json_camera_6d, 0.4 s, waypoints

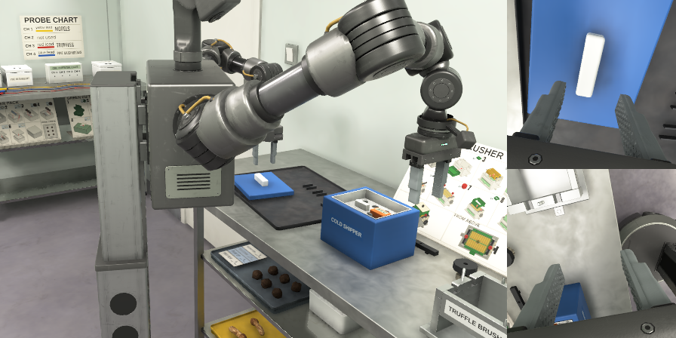R 336 48 1035, -3 95 32, -85 15 -51, 56. L 36 -29 1793, -3 95 32, 94 -8 32, 50. Base. Camera 666, 3 -95 -32
{"right": {"position": [0.336, 0.048, 1.035], "rotation": [0.533, 0.289, -0.795, -0.846, 0.151, -0.512], "gripper": 0.056}, "left": {"position": [0.036, -0.029, 1.793], "rotation": [-0.330, -0.312, 0.891, 0.944, -0.084, 0.320], "gripper": 0.050}, "base": [0.000, 0.000, 0.000]}

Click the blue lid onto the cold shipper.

{"right": {"position": [0.337, 0.049, 1.035], "rotation": [0.533, 0.289, -0.796, -0.846, 0.150, -0.512], "gripper": 0.056}, "left": {"position": [0.026, -0.008, 1.809], "rotation": [-0.351, -0.314, 0.882, 0.936, -0.088, 0.341], "gripper": 0.050}, "base": [0.000, 0.000, 0.000]}
